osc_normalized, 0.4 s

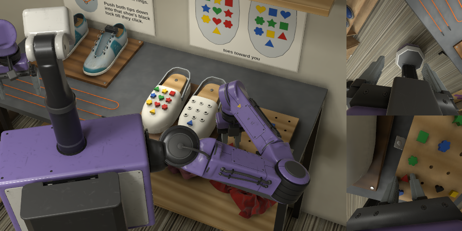R 322 -446 18, 0 0 -100, -7 -100 0, 29. L 439 176 246, 0 0 -100, 0 -100 0, 94. Base. Camera -782 -146 1263, 71 -8 -70, -15 -99 -4

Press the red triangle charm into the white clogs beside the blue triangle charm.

[0.000, -0.001, -0.002, 0.000, 0.000, 0.000, 1.00, 0.000, 0.000, 0.000, 0.000, 0.000, 0.000, -1.00, 0.000, 0.000, 0.000]
